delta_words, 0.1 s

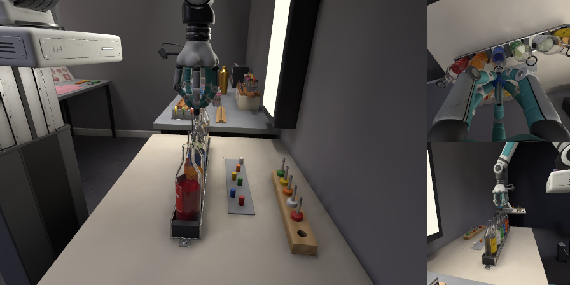R -38 138 599, 0 100 -1, 95 0 32, 20, tips 0 -20 146, 20 -7 146, 11 15 146, -9 13 146, -16 -5 146. Base. Camera 401, 2 39 92, 100 -4 0

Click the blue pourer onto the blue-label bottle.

R down 2 tipaway 0 close 15t500512494i480507488m490483489r510485490l519506488
